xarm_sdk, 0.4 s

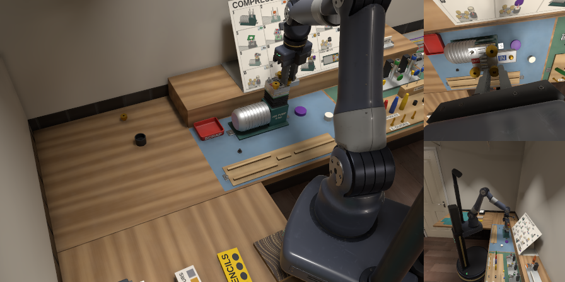R 345 -368 187, 1 0 -100, -48 -88 0, 20. Base. Camera 79 685 964, 32 -63 -71, -89 -46 1
arm.set_servo_cartesian([345.2, -367.6, 187.0, -179.9, -0.3, -28.7])
arm.set_gripper_position(157)
base.move(0.0, 0.0, 0.0)

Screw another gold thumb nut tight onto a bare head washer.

arm.set_servo_cartesian([345.4, -367.9, 185.8, -179.5, 0.1, -85.1])
arm.set_gripper_position(1)
base.move(-0.1, -0.1, 0.0)
